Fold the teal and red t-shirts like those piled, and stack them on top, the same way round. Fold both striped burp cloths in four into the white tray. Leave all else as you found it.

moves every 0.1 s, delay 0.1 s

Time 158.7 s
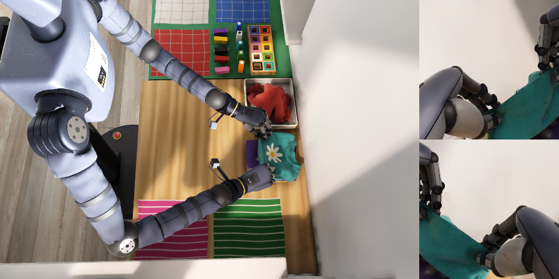C568 R555776335547579538577441526001t517537626i521555627m506552628r487547622l473549609e447732273 L554776365550579465422559521003t517463625i525446626m503446627r487452622l473451609e450750439

R488511500 L488512500
R489510499 L489511500
R489510500 L489510499
R489509500 L489509499
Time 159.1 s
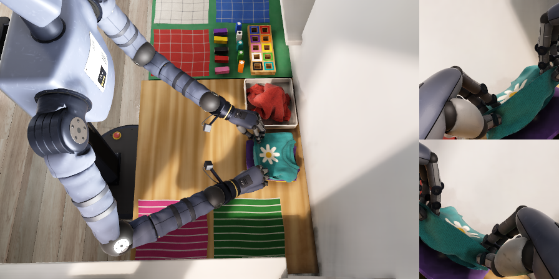C568 R550781335547579538577441526001t517537626i521555627m506552628r487547622l473549609e443735273 L549781365550579465422559521003t517463625i525446626m503446627r487452622l473451609e444753438

R489509500 L490509500
R490508500 L491508501
R491507500 L490507500
R491506500 L491506500
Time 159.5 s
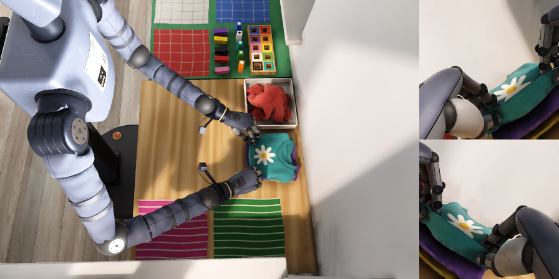C568 R546785335547579538577441526001t517537626i521555627m506552628r487547622l473549609e439736273 L545785365550579465422559521003t517463625i525446626m503446627r487452622l473451609e439754436

R492505500 L492506500
R495503500 L495503500
hold
hold
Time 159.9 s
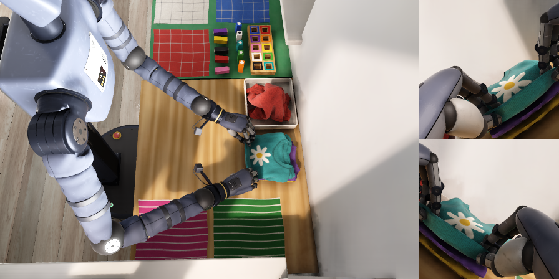C568 R543787335547579538577441526001t517537626i521555627m506552628r487547622l473549609e436737274 L542787365550579465422559521003t517464625i525446626m503446627r487452622l473451609e435755436

R500501500
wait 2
R502500500 L502500500
R505500500 L505500500
R506500500 L506500499
